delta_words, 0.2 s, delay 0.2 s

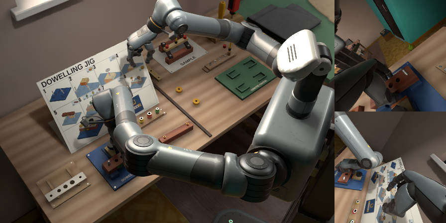R -88 935 1029, 0 100 1, -98 0 -22, 19, tips 17 22 124, 26 71 125, 6 43 75, -13 40 67. L -151 1170 779, 0 100 -1, -64 0 77, 40, tips 17 -18 124, 26 -74 125, 6 -75 125, -14 -43 56. Base. Camera 1226, 1 76 65, 100 -1 0

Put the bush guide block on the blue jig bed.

R right 30 down 100 near 3 cw 6 close 9t500505500i499494499m500500500r500500500 L up 11 tipaway 0 open 10t501504500i500495500m500495500r500501505 B500500500
